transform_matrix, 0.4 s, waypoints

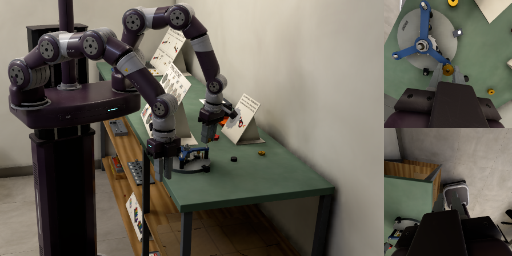R 513 50 117, 1 0 -100, -1 -100 0, 21. L 296 400 97, -13 -2 -99, -18 98 0, 27. Base. Camera 1616 -700 756, -74 58 -34, 60 80 4
right matrix: 1.000 -0.009 0.006 0.513 -0.009 -1.000 -0.001 0.050 0.006 0.001 -1.000 0.117; gripper: 0.021
left matrix: -0.974 -0.184 -0.130 0.296 -0.183 0.983 -0.023 0.400 0.132 0.002 -0.991 0.097; gripper: 0.027
base: 0.000 0.000 0.000

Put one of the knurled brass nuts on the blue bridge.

right matrix: 1.000 -0.009 0.006 0.514 -0.009 -1.000 -0.001 0.051 0.006 0.001 -1.000 0.117
left matrix: -0.971 -0.193 -0.139 0.296 -0.191 0.981 -0.025 0.399 0.142 0.003 -0.990 0.085; gripper: 0.021
